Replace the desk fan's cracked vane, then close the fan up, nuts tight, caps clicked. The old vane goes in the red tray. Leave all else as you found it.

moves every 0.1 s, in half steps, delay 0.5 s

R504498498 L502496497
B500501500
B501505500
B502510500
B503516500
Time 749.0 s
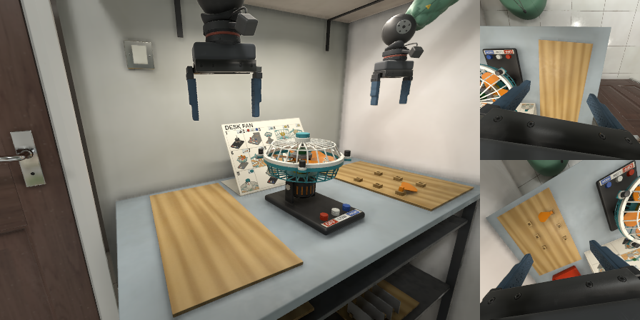C515 R622508441500600500404500472110e718376404 L493509362500600500404500473110e470438237

B504521500
L499498495 B504525500
R501496498 B505530500
B506534500
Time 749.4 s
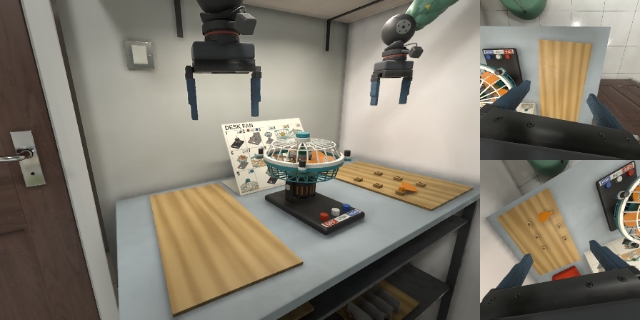C515 R622509440500600500404500472110e717376404 L492509362500600500404500473110e469438238

B507537500
B507541500
B507544500
B508545500
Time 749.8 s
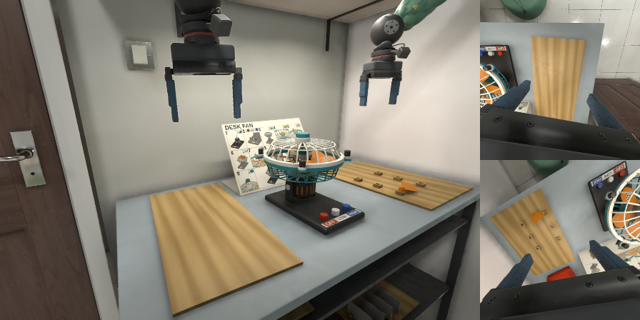C515 R611509439500600500404500472110e708376403 L482509361500600500404500473110e461438236

B508548500
B509549500
B509551500
B509550500
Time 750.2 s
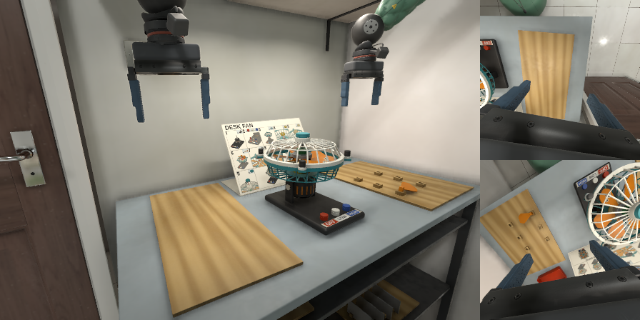C515 R592508437500600500404500472110e687376401 L463509359500600500404500473110e440438234

B508550500
B508549500
B508547500
B508544500
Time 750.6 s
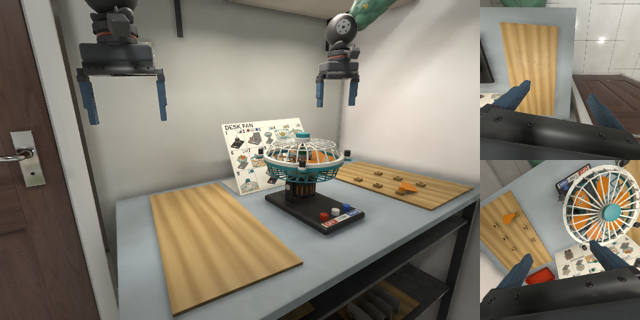C515 R571508435500600500404500472110e667376399 L442509356500600500404500473110e419438232

B508542501
B507538500
B506535500
B505532500
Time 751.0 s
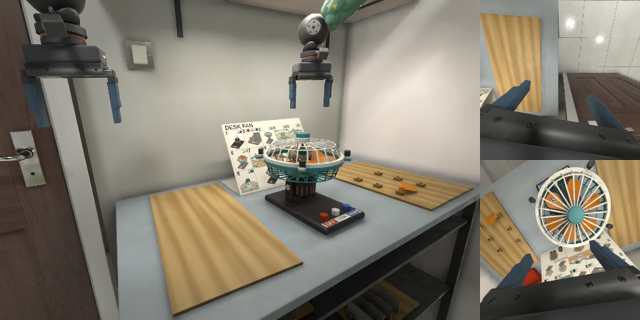C515 R550508433500600500404500472110e646376396 L420509354500600500404500473110e398438230

B505527500
B504523500
B503518500
B502513500
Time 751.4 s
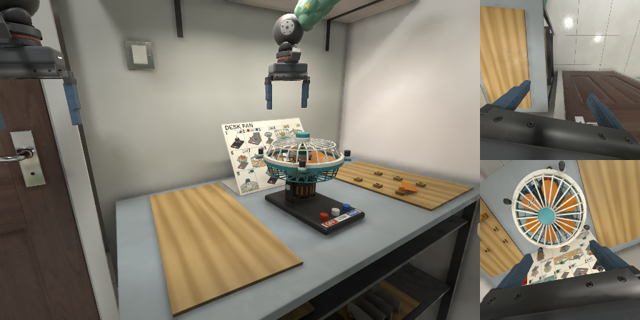C515 R533509431500600500404500472110e629376395 L403509352500600500404500473110e381437228

B501508500
hold
hold
hold
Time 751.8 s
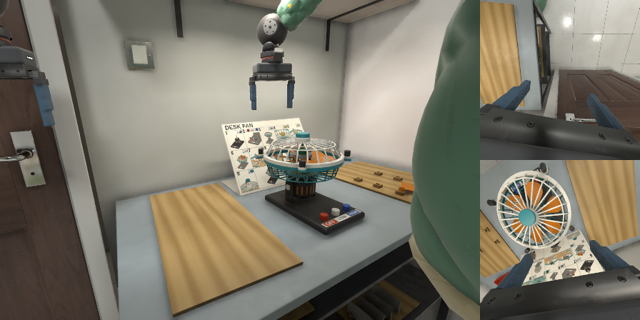C515 R523508430500600500404500472110e619376394 L393509351500600500404500473110e371437227

hold
hold
R513494498e513524517
R532490500500502500500e546536524
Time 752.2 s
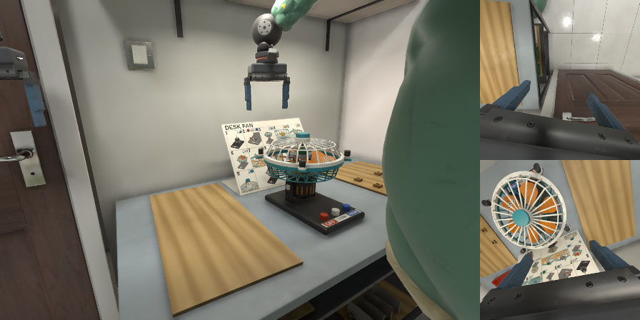C515 R521508430500600500404500472110e617376393 L391509351500600500404500473110e369437227

R564496505500508500500e584554530
R591504506500512500460e612566530
R616514507499518502460e611552515 L506494497
R627520508500522500460e594526497
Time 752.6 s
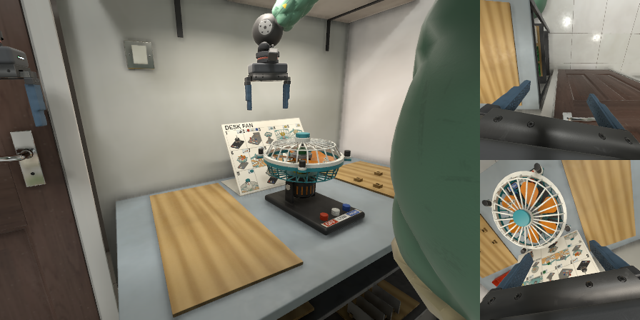C515 R521508430500600500404500472110e616376393 L391509351500600500404500473110e369438227

R627524508501522498460e584514486
R625526507500522500460e582518482
R627528508500522500462e585520480
R628530509500522500500e587530481
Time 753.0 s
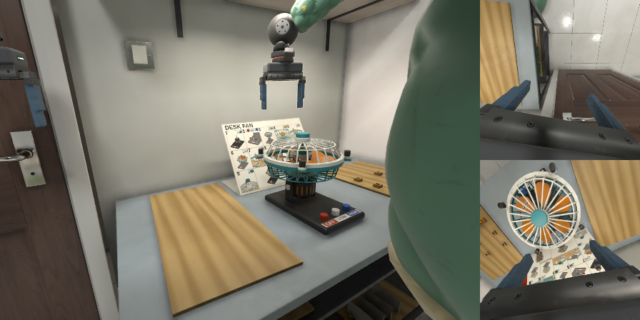C515 R540509431500600500402500481100e642386397 L392509351500600500404500473110e369437227

R633534510501522498500e603552481
R631534509501522498500e614574478
R631536509500522500500e615584472
R624536509500522500500e606586469
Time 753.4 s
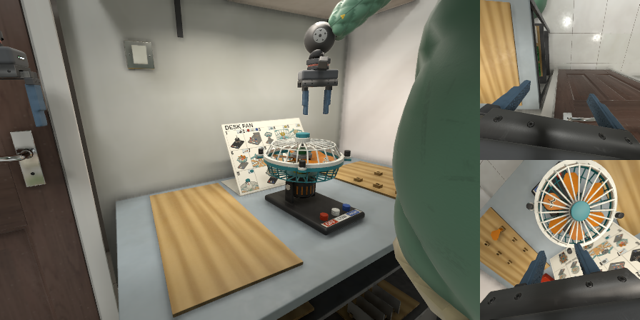C515 R566515433500600500400500497034e663388392 L391509351500600500404500473110e369438226

R611538508500520500500e602600467
R591536506500516500500e590610468
R565530503e560594479
R536520502501504498500e530560492
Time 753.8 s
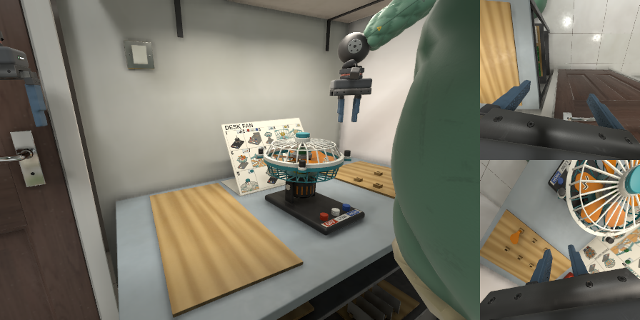C515 R594523436500600500401500513032e690402385 L392509351500600500404500473110e369438227

R516510500e508530502
hold
hold
hold
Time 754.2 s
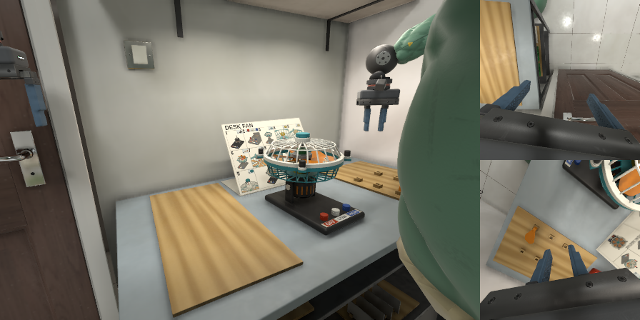C515 R612530438499600500403499525032e707418378 L392509351500600500404500473110e369438227

hold
hold
hold
R504498498
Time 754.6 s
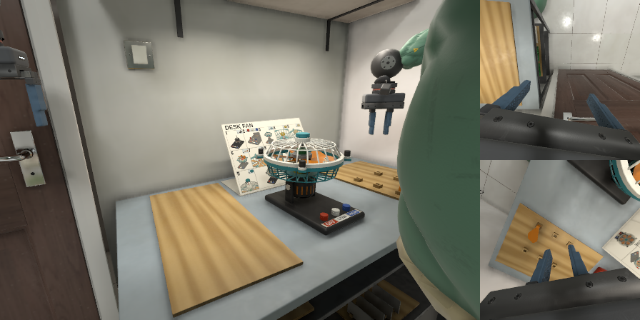C515 R615533438500600500403500526032e713426375 L392509351500600500404500473110e369438227

hold
hold
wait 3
L501498494500498500500
L502500492500496500500
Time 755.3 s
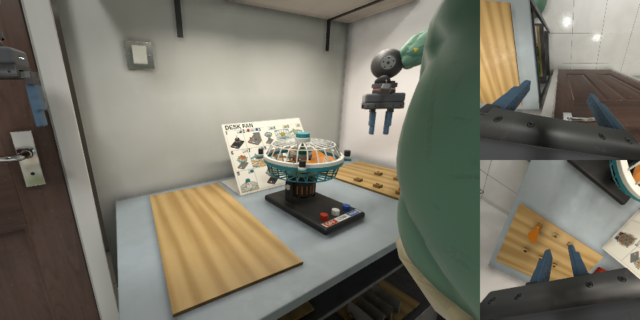C515 R615533438500600500403500526032e713426375 L392509351500600500404500473110e369438227

L502500489500494500500
L502500489501494498500e501482505
L503502488501492498500
L504504486499492497500
L504506486499490497500
L505508484499488497500e501490503
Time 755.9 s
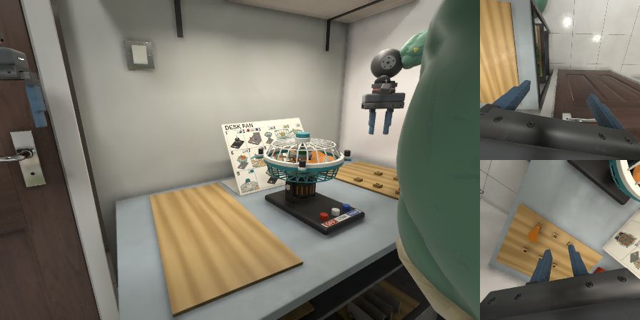C515 R615533438500600500403500526032e713426375 L392510350500600500404500471110e369439226

L506510482499488497500e500496500
L507510481499486497500e500504500
L510510483499486497500e501470505
L512512484500486496500e502456504
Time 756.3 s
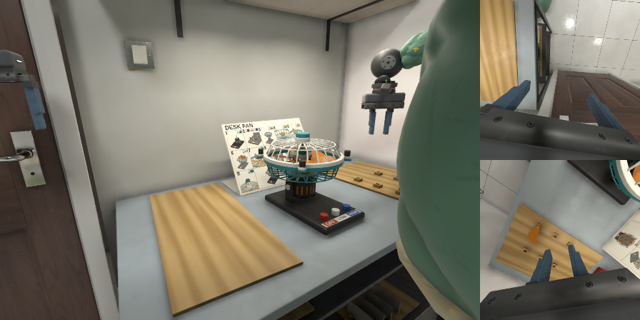C515 R615533438500600500403500526032e713426375 L392511349502600500407502464110e368444224

L514512483500484496500e502476501
L517514482500482496500e500510496
L516514484499484495500e498538499
L520516486499484495500e497562498
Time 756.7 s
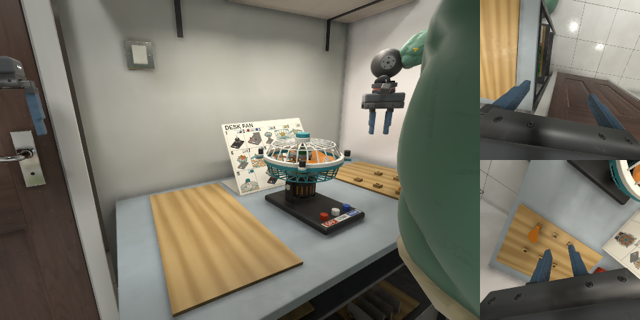C515 R615532438500600500403500526032e713426375 L393514347504600500410504456110e368450222

R501496498 L526522487499482495500
L527518493499482495500
L533522496500484493500e499608509
L537518500500484493500e500598512
